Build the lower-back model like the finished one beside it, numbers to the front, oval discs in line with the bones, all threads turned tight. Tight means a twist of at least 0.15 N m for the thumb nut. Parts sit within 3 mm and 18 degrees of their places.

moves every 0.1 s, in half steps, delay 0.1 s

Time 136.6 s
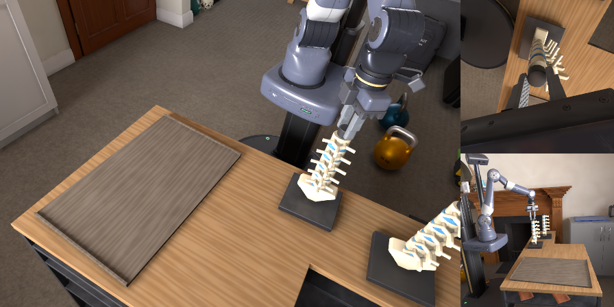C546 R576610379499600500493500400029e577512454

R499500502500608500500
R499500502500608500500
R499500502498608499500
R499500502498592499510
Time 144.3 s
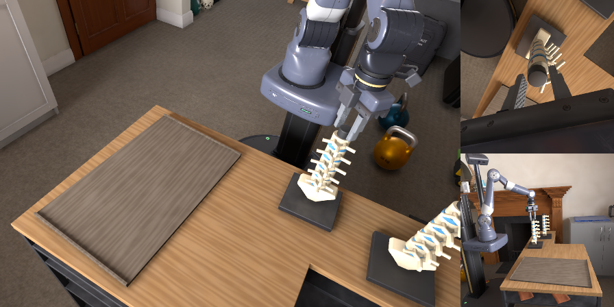C546 R576611379499600499553500415038e577512454

R499498502500392500500
R499498502500392500500
R497500501500392500500
R497500501500392500500
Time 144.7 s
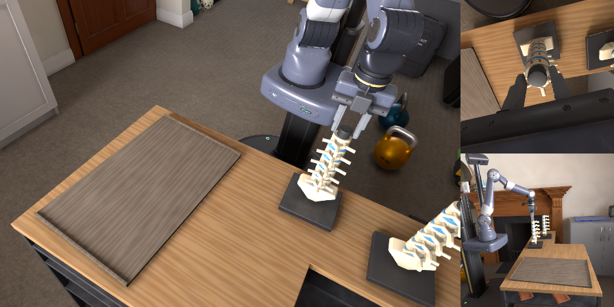C546 R576610379499600499598501479038e577512454

R499498502500392500500
R501498503500394500500
R499498502499394502500
R499500502499394502500
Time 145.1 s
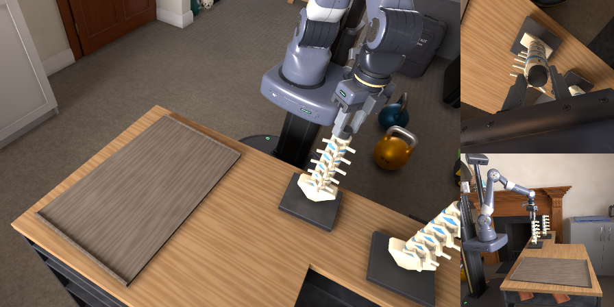C546 R576610379500600499583501556038e577512454

R499500502500392500500
R499498502500394500500
R499498502500392500500
R499498502500394500500
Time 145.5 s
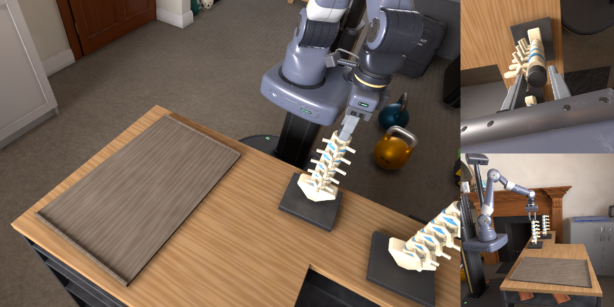C546 R576610379499600499517501599038e577512454

R499500502500394500500
R497500501500392500500
R499500502500392500500
R499498502500392500500
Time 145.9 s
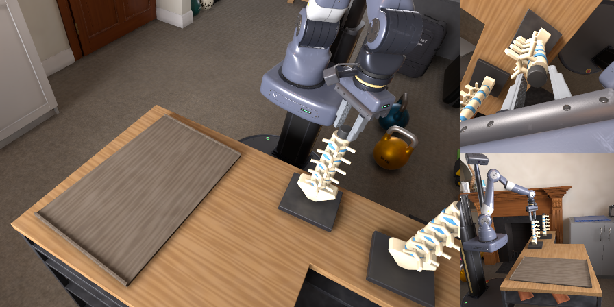C546 R576611379499600500441500581038e577512453

R499498502500400500463
R499498502500432500500
R499500502498466499500
hold
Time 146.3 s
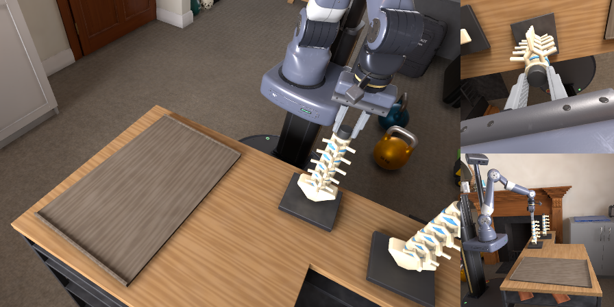C546 R576610379499600500405499533029e577512453

R499500502500498500500
R499500502500500500500
hold
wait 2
R499500502500546500500
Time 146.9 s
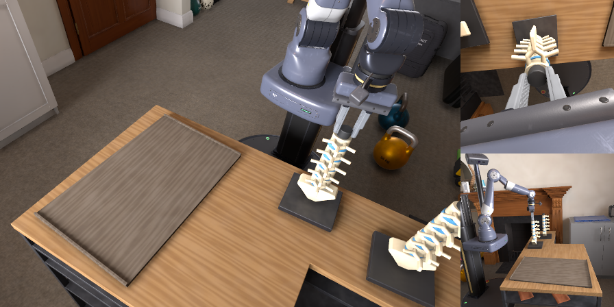C546 R576610379499600500405499530028e577512453

R499500502500590500500
R499500502500606500500
R499500502500606500500
R499500502500608500500
